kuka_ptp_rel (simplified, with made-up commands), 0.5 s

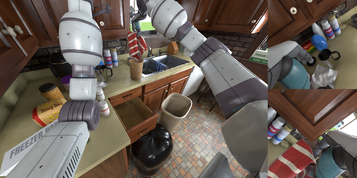R joints 118 51 -63 72 50 -76 17, 931 -523 1316, 21 -28 -94, 97 -10 24, 0, tips 26 47 149, 29 77 152, 6 57 152. L joints 94 -23 -13 79 -14 -115 18, 820 -145 1272, 0 0 -100, -100 0 0, 119, tips 21 13 152, 30 -130 154, 6 -130 154. Torso joints 460. Camera 200 -45 1430, 67 -41 -62, -52 -86 0

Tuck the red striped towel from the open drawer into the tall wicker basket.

R: PTP_REL {A1 -1.64, A2 1.58, A3 -2.23, A4 1.31, A5 -0.56, A6 2.87, A7 1.10}
L: PTP_REL {A1 0.21, A2 -0.02, A3 0.04, A4 -0.09, A5 0.00, A6 -0.03, A7 0.00}
SET_torso({t1 -1.0})
